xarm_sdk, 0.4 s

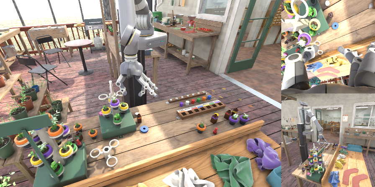R 423 -382 1097, 4 -5 -100, 73 68 -1, 63, tips 0 -44 175, 30 125 157, 0 42 178, -30 123 158. Base. Camera 965 -742 1520, -66 51 -55, 62 78 -2
arm.set_servo_cartesian([423.4, -381.6, 1097.4, -179.7, 3.4, 133.2])
arm.set_gripper_position(352)
arm.move_thumb(0.0, -44.2, 175.5)
arm.move_index(30.3, 124.9, 156.8)
arm.move_middle(0.0, 42.2, 178.1)
arm.move_ring(-30.3, 123.3, 158.3)
base.move(0.0, 0.0, 0.0)

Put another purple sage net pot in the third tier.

arm.set_servo_cartesian([500.1, -287.3, 1075.2, -179.9, 7.7, 145.9])
arm.set_gripper_position(358)
arm.move_thumb(0.0, -44.6, 175.5)
arm.move_index(30.3, 124.9, 157.0)
arm.move_middle(0.0, 42.2, 178.2)
arm.move_ring(-30.3, 125.6, 156.7)
base.move(-0.1, 0.0, 0.0)
